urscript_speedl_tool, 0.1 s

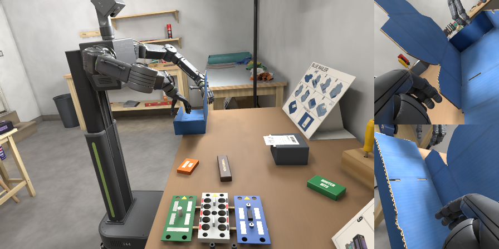R -79 402 1174, -12 99 -6, 87 13 47, 74, tips 12 -4 104, 18 83 105, 3 82 105, -10 82 103, -23 82 89. L 81 449 1428, 8 91 -40, -19 40 90, 43, tips 13 -11 105, 18 -67 106, 3 -67 105, -10 -67 103, -23 -69 92. Base. Camera 1360, -4 38 93, 100 10 0

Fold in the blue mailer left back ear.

speedl(in_tool([0.027, 0.004, 0.078, 0.05, 0.03, 0.31]), a=5) # right
rq_move(0) # right
set_thumb([0.000, 0.000, 0.000]) # right
set_index([0.000, 0.000, 0.000]) # right
set_middle([0.000, 0.000, 0.000]) # right
set_ring([0.000, 0.000, 0.000]) # right
set_little([0.001, 0.010, -0.007]) # right
speedl(in_tool([0.000, 0.000, 0.000, 0.00, 0.00, 0.00]), a=5) # left
rq_move(118) # left
set_thumb([0.000, 0.000, 0.000]) # left
set_index([0.000, 0.000, 0.000]) # left
set_middle([0.000, 0.000, 0.000]) # left
set_ring([0.000, 0.000, 0.000]) # left
set_little([0.000, 0.000, 0.000]) # left
set_base([0.000, 0.000, 0.00])
